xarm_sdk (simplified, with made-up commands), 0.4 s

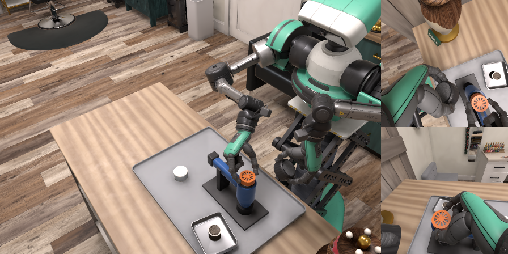R 541 103 178, 9 63 -77, 99 -14 0, 31, tips 16 14 124, 15 76 125, 7 45 63, -10 43 56, -22 42 51. L 468 187 230, 27 -57 -77, 9 -79 61, 52, tips 15 -13 124, 23 -79 125, 6 -81 126, -10 -43 56, -22 -42 51. Base. Camera 1016 555 957, -40 -63 -66, -81 58 -6
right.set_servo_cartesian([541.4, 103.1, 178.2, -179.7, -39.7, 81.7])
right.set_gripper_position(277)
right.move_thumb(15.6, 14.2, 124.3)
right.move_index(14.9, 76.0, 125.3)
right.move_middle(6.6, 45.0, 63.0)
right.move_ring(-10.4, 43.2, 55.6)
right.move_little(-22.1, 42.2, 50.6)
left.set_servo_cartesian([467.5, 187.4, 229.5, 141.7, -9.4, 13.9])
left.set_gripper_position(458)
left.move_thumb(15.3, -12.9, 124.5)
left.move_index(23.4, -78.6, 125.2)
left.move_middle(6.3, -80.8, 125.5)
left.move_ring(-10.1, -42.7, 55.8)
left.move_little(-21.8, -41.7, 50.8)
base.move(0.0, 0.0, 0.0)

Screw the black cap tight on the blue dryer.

right.set_servo_cartesian([540.0, 58.6, 209.0, -179.5, -40.5, 82.8])
right.set_gripper_position(328)
right.move_thumb(15.6, 10.9, 124.3)
right.move_index(15.0, 81.4, 125.3)
right.move_middle(6.6, 43.8, 71.1)
right.move_ring(-10.3, 41.1, 61.2)
right.move_little(-21.3, 40.2, 55.0)
left.set_servo_cartesian([493.8, 160.6, 238.0, 154.7, -6.0, 13.8])
left.set_gripper_position(328)
left.move_thumb(16.6, -35.0, 121.3)
left.move_index(22.1, -67.7, 123.4)
left.move_middle(6.5, -69.9, 123.5)
left.move_ring(-10.3, -42.9, 55.5)
left.move_little(-21.4, -41.5, 51.3)
base.move(-0.2, -0.1, 0.0)
